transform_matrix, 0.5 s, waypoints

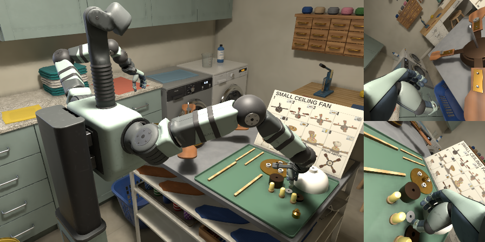R 526 -464 57, 0 -1 -100, 87 49 0, 35, tips 12 16 104, 18 63 105, 3 63 105, -11 64 102. L 426 330 282, 0 0 -100, -99 -17 0, 48, tips 13 -9 104, 17 -70 106, 4 -70 105, -10 -71 103. Base. Camera -361 -785 712, 63 65 -42, 71 -70 -1
right matrix: -0.489 0.873 0.001 0.526 0.873 0.489 -0.006 -0.464 -0.006 -0.002 -1.000 0.057; gripper: 0.035; thumb: 0.012 0.016 0.104; index: 0.018 0.063 0.105; middle: 0.003 0.063 0.105; ring: -0.011 0.064 0.102
left matrix: 0.167 -0.986 0.004 0.426 -0.986 -0.167 -0.001 0.330 0.001 -0.004 -1.000 0.282; gripper: 0.048; thumb: 0.013 -0.009 0.104; index: 0.017 -0.070 0.106; middle: 0.004 -0.070 0.105; ring: -0.010 -0.071 0.103
base: 0.000 0.000 0.000

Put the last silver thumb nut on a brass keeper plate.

right matrix: -0.488 0.873 0.002 0.525 0.873 0.488 -0.006 -0.464 -0.006 -0.001 -1.000 0.018; thumb: 0.011 0.015 0.104; index: 0.018 0.064 0.105
left matrix: 0.167 -0.986 0.003 0.426 -0.986 -0.167 -0.001 0.330 0.001 -0.003 -1.000 0.282; index: 0.018 -0.070 0.105; middle: 0.003 -0.070 0.106
